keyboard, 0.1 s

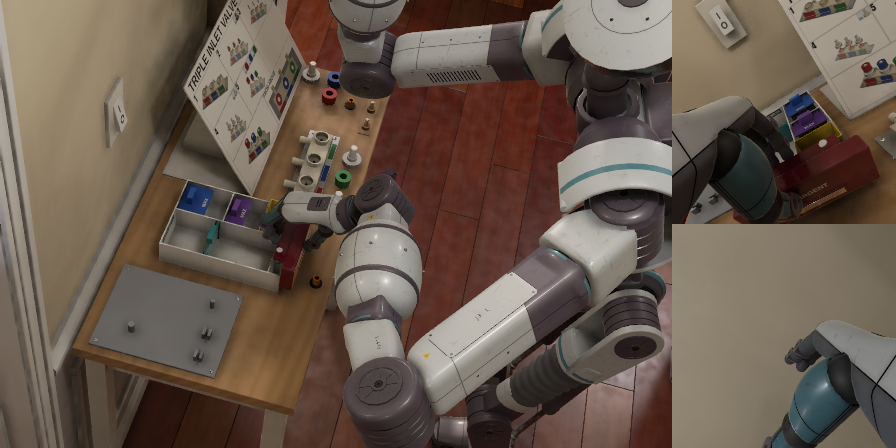R -30 1118 1465, -75 9 -66, -67 -7 74, 119, tips 21 -14 152, 30 130 154, 6 130 155. L 125 1685 1312, -18 98 8, 96 20 -22, 42, tips 21 -24 153, 34 -87 155, 9 -87 154. Camera 1775, 10 78 62, 99 -12 0

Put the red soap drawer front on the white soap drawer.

L> f2 x14
